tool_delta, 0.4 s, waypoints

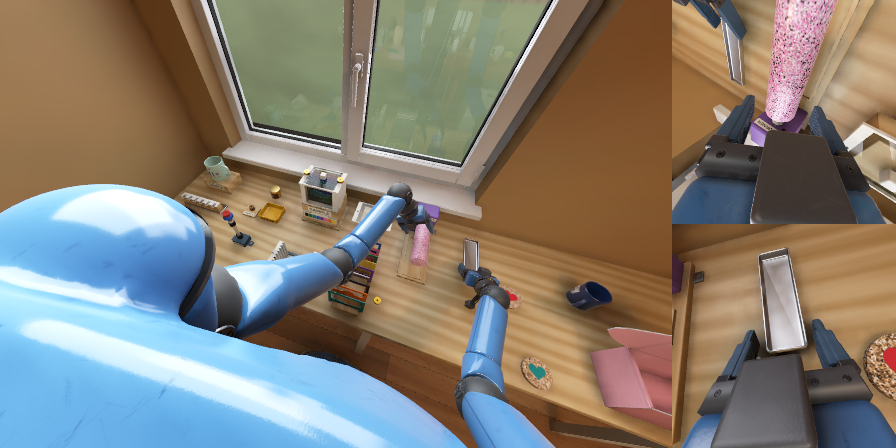R 540 819 391, 27 65 71, 93 0 -36, 78. L 317 698 508, 52 85 1, -82 50 29, 80. Base. Camera 842, 0 79 61, 100 0 0

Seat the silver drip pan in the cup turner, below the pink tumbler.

R499500500500500500460 L500500500 B500500500
